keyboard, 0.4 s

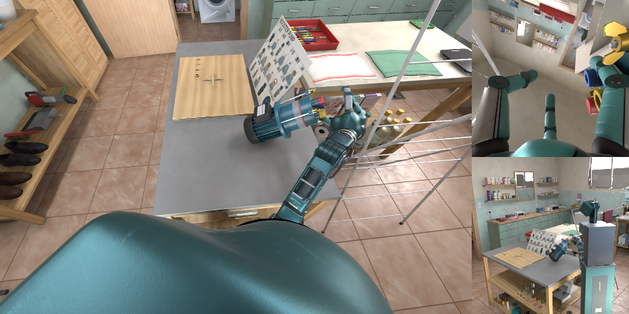R 357 401 491, 14 -11 98, -97 -22 11, 80, tips 0 -33 153, 67 39 153, -29 17 153. Base. Head 34 57. Camera 628, 0 84 54, 100 0 0

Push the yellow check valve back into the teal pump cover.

> a17 r17 w10 q2 l5 x16 index -1 -1 -1
